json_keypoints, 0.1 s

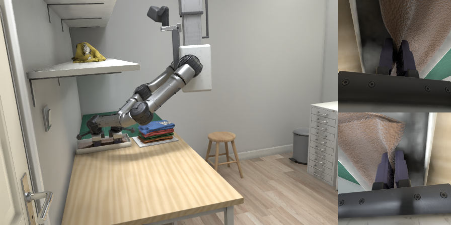R 513 96 33, 11 -42 -90, -22 88 -43, 7. L 633 126 35, 11 -40 -91, 23 -88 42, 11. Base. Camera 209 1783 576, -2 -98 -22, -100 3 -6
{"right": {"points": [500.8, 146.3, 141.8, 516.5, 84.6, 39.2, 510.4, 108.2, 27.6]}, "left": {"points": [620.3, 174.1, 143.7, 636.9, 112.2, 41.1, 629.9, 139.4, 28.2]}, "base": [0.0, 0.0, 0.000]}

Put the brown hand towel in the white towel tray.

{"right": {"points": [499.9, 147.6, 142.7, 517.9, 76.8, 44.5, 507.2, 118.7, 24.1]}, "left": {"points": [620.2, 176.4, 144.6, 638.7, 106.7, 45.7, 627.9, 148.9, 25.6]}, "base": [0.0, 0.2, 0.000]}
